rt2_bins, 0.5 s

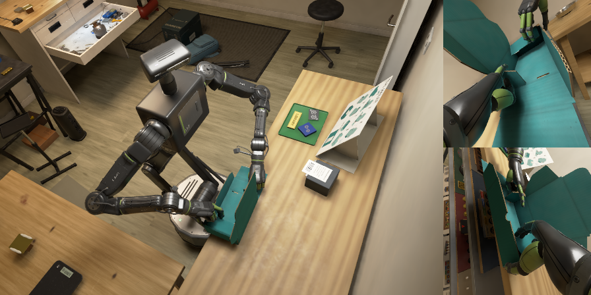R 334 -309 913, 31 -12 -94, 67 73 13, 66, tips 15 7 124, 24 86 125, 7 90 125, -10 40 64, -22 40 57. L 423 -77 853, 11 -33 -94, -34 88 -35, 0, tips 22 -87 79, 27 -148 90, 6 -40 64, -10 -38 58, -22 -38 54. Base. Camera 751 -705 2138, -36 49 -79, 87 47 -11

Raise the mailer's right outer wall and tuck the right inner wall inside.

0 135 129 129 131 141 107 86 128 128 128 128 128 128 127 126 129 128 128 128 129 127 130 128 128 128 128 128 128 255 128 128 128 128 128 128 128 128 128 128 128 128 128 128 128 128 128 128
